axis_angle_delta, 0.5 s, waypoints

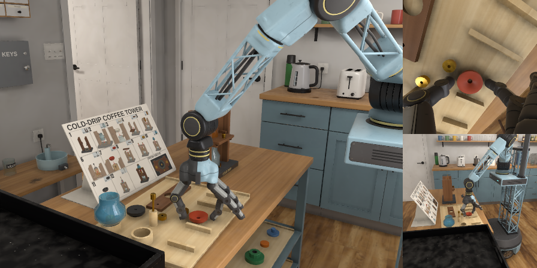R 547 399 831, 0 1 -100, -91 -42 0, 67, tips 0 -46 176, 30 124 157, 0 44 178, -30 124 157. Camera 105 1268 1358, 43 -86 -28, -89 -45 1

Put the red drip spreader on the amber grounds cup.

position: 0.0 0.1 0.0; rotation: 0.15 -0.42 0.89 1.0; gripper: 5.7; thumb: 0.0 0.5 0.0; index: 0.0 0.0 0.0; middle: 0.0 -0.5 0.0; ring: 0.0 0.0 0.0
